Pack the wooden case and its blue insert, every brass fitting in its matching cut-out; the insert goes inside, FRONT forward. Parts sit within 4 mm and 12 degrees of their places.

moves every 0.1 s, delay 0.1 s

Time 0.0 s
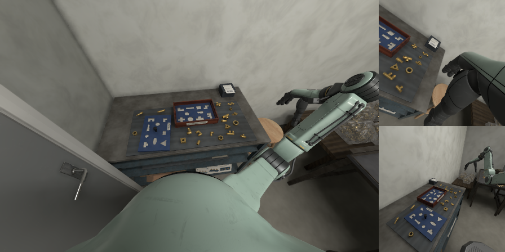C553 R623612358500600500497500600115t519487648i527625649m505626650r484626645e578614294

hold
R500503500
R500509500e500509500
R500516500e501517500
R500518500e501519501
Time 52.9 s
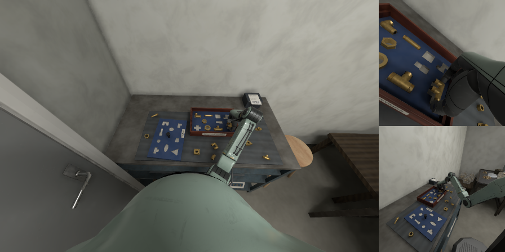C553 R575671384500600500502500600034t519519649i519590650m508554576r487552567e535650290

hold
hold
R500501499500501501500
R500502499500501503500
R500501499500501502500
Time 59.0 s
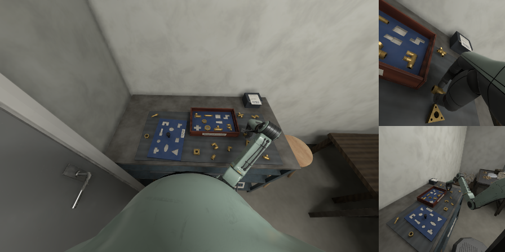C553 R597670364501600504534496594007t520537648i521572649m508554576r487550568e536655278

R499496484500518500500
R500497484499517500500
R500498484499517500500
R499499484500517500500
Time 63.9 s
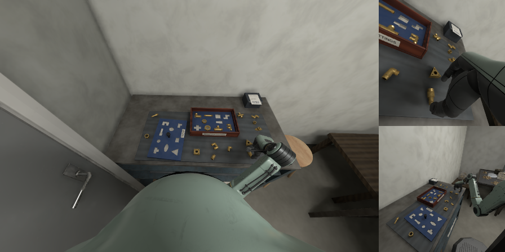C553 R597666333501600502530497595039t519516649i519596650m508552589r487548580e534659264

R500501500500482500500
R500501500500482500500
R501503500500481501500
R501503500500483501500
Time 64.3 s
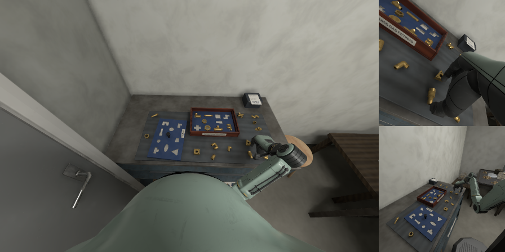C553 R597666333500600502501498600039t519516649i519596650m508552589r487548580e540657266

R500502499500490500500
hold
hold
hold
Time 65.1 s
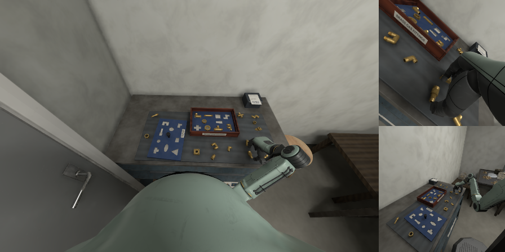C553 R596673333500600502488498599034t519519649i519593650m508552589r487548580e539657265

R500510500500500500500t500504500i500495500
R499506500i500495500
Rt500504500i500495500
Rt500504500i500495500
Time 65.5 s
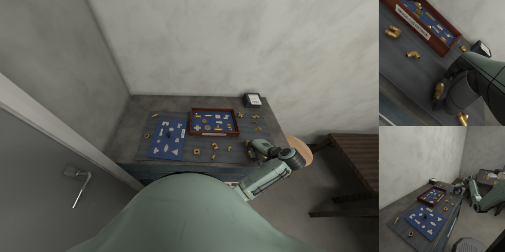C553 R596677333499600502488498599027t519523649i520587650m508552589r487548580e538658264

Rt500504500i500495500
R501500500t501500500i500499500
Rt501505499i501494499m500500499r500500499
R500500500t501511498i502489498m500500496r500500496
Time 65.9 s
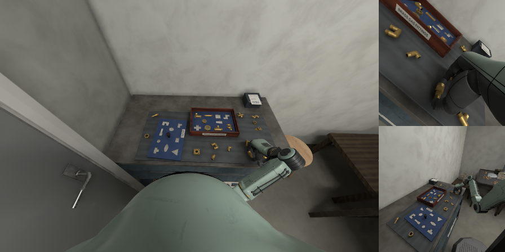C553 R597677333500600502488498599024t520525649i520585650m508552589r487548580e538658264

Rt501515497i502485496
Rm500500496r500500496
R500497500t501516497i502485497m500500496r500500497
R500494500m500500496r500500497
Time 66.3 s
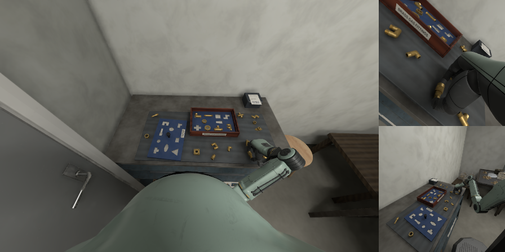C553 R597676333500600502488498599022t520526648i520583650m508552584r487548574e538658264

R500490500m500500496r500500497
R499486501500501500500m500500496r500501497
R496477505500504500500
R493470511500508500500m500501497r500501497
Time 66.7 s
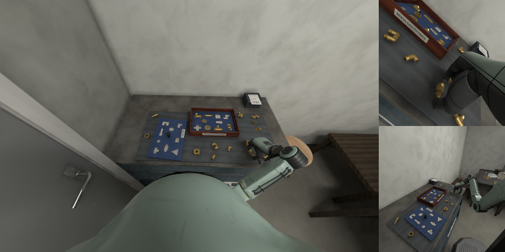C553 R596670334500600502491498600022t519526649i520583650m508552579r487549571e540657266

R490472517500513500500
R487479521500517500500
R485487522500518500500m500501499r500502499
R485492523500518500500
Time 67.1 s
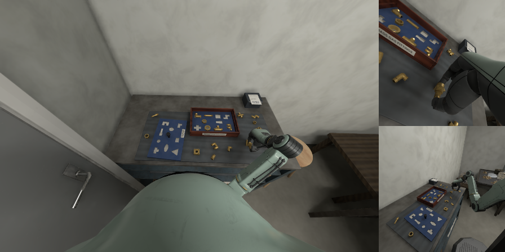C553 R591660342500600502514498599023t519527649i520583650m508553576r487550568e537657270

R486495523500518500500
R486497523500518500500
R486499523500518500500
R485499523500518500500
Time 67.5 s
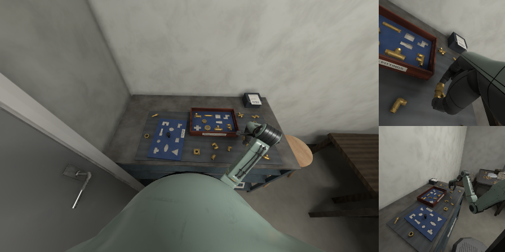C553 R584659353500600501541499591023t519527649i520583650m508554576r487551568e531657274

R485499523501518499500
R486500523501518499500
R486500522500518500500
R485500523500518500500
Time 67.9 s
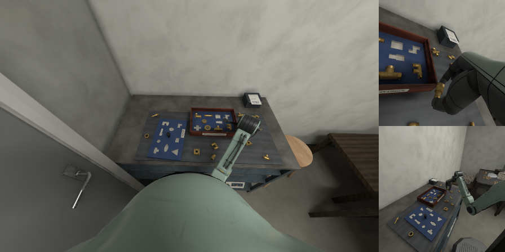C553 R578659363501600502565498576023t519527649i520583650m508554576r487551568e526657280

R485500523500518500500
R486499523500517500500
R486499523500517499500
R486499523500518499500
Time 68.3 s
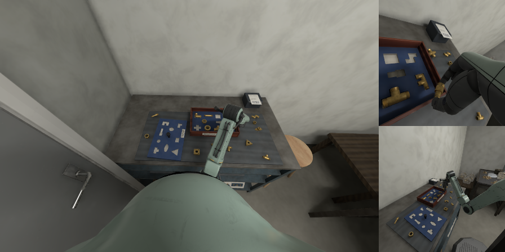C553 R572659373502600501583498555023t519527649i520583650m508554576r487551568e522654289

R485500523500518500500
R485501523500518500500
R486502523500518500500
R486503523500518500500
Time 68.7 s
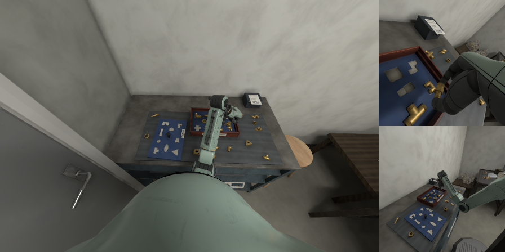C553 R565660384502600500597498526023t519527649i520583650m508554576r487551568e518649300

R486505522500518500500
R486508522500517500500
R488514520500516500500
R490520517500513500500
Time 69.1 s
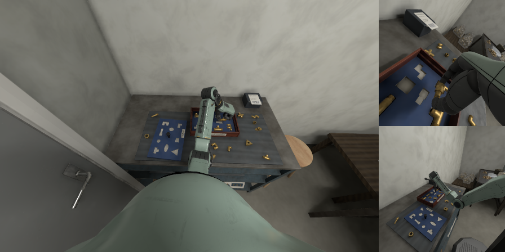C553 R560664393502600500600498503023t519527649i520583650m508554576r487551568e515641310

R494519509500507500500
R497515503501502500500
R500508500
hold
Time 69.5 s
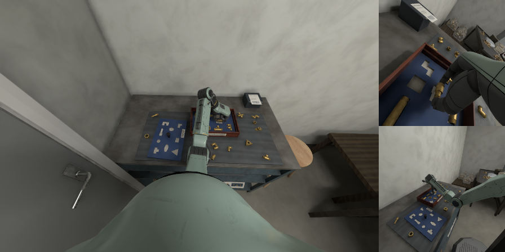C553 R558670395502600500600498496023t519527649i520583650m508554576r487551568e514641312

R500499500500500500500
R500500500
R500501500t502512498i501489498
R500504500500501500500t500504499i500496499
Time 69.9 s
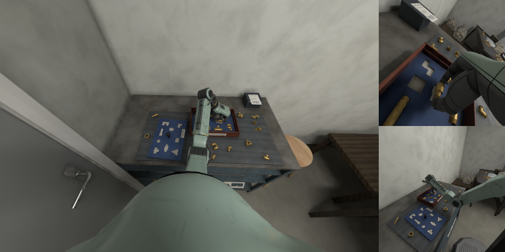C553 R558671395502600500600498496023t520527649i520584650m508554576r487551568e514640311

R501507500t500499500i500501500
R501505500
Rt500499500
Ri500501500
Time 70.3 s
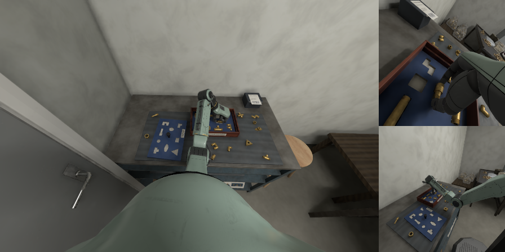C553 R558673395502600500600498495026t519525649i520585650m508554576r487551568e514641311

Rt500497500i500503500
Rt500494500i500508500m500499504r500499503
Rt500493500i500508500m500500507r500498507
Rt500496500i499505500m500500507r500497508
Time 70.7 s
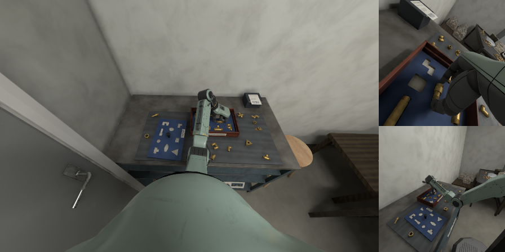C553 R558673395502600500600498495034t519519649i520592650m508553580r487550571e514641311

R500497500m500500507r500499506
R500490500m500499506r500499505
R503483501m500499505
R515477504500496500500
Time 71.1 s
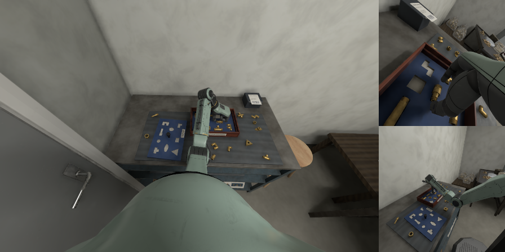C553 R559669396502600500600498496036t519518649i519594650m508552588r487548579e514640312

R529474506500491500500
R541480509500487500500
R550490511500485500500
R553496512500484500500
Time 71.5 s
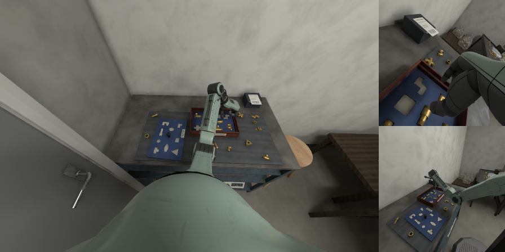C553 R576660400502600500599498514036t519518649i519594650m508552589r487548579e523636315

R553498512501484500500
R553500511501484500500
R553500511501484500500
R553500512501484500500
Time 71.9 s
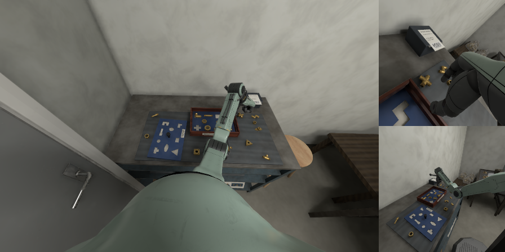C553 R599660405501600500593499537036t519518649i519594650m508552589r487548579e537629316

R552501512501484500500
R547503510501486500500
R541505509501488500500
R535508508501489500500
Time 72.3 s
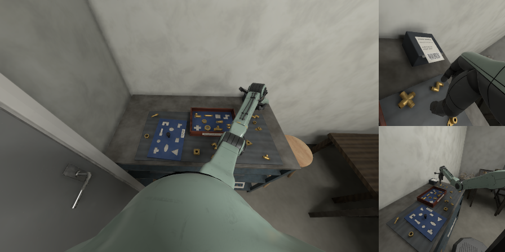C553 R620661410500600499582500557036t519518649i519594650m508552589r487548579e551617318

R527514506502491499500
R521519505502494499500
R511514503501497500500
R503505501
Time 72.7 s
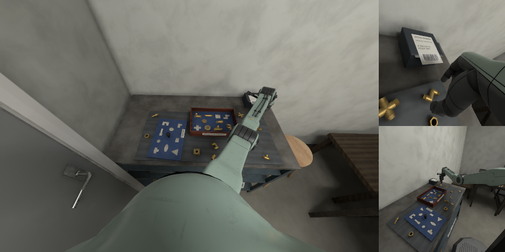C553 R629667412500600500576500565036t519518649i519594650m508552589r487548579e558608319

hold
hold
hold
hold
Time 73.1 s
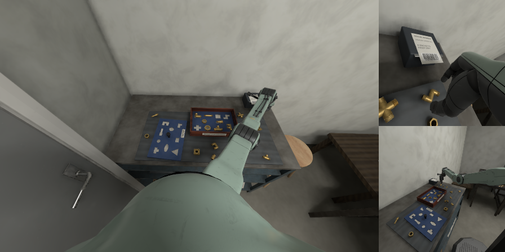C553 R629667412501600501576499565036t519518649i519594650m508552589r487548579e558609319

hold
R499500501
hold
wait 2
R500512500t500503500i500496500
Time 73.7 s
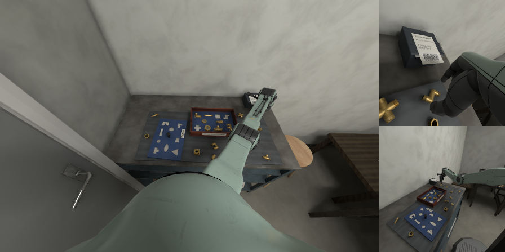C553 R629668412501600501576499565036t519518649i519594650m508552589r487548579e558608319

R499523499500499500500t500505500i500494500
R500523499t500505500i500494500
R500517500t500504500i500494500
R500511500501500499500t500504500i501493500
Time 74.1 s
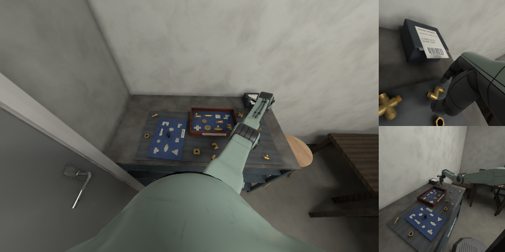C553 R629676412500600500576500565029t520522649i519588650m508552589r487548579e558607320

R500507500t500504500i501494500
Rt500504500i501493500
Rt500504500i500494500
Rt500502499i500496499
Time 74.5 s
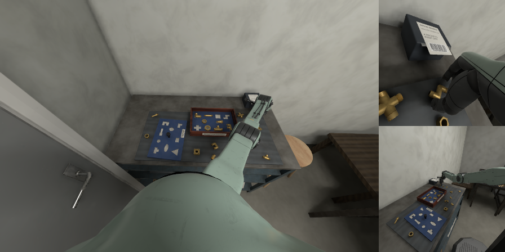C553 R629678412501600501576498565023t520525649i520582651m508552589r487548579e559607320

Rt501508499i501493498m500500498r500500498
Rt501513498i502489497m500500496r500500496
Rt501515498i502488497
Rt501515497i501487497m500500496r500500496
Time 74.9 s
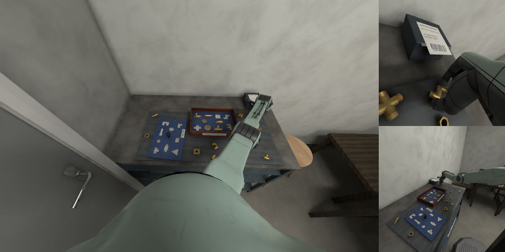C553 R629678412501600501576499565022t520525649i521580650m508552586r487548576e559607320

Rm500500496r500500497
Rm500500496r500500497
Rm500500496r500501497
R500499500
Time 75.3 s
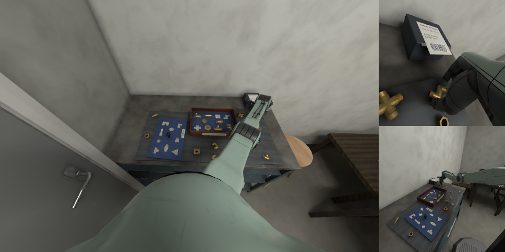C553 R629678412501600501576499565021t520526649i520580650m508553581r487549572e559607320

R500496500m500500496r500501497
R500492501
R499486500m500501497r500501498
R495478500500498500500
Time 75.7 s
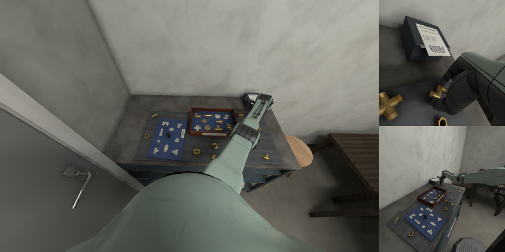C553 R629675412501600501576498565021t520526649i520580650m508553577r487550569e558609319

R491473500500496500500m500501499r500502499
R482474499499494500500
R473476498499491500500
R466481498500488501500
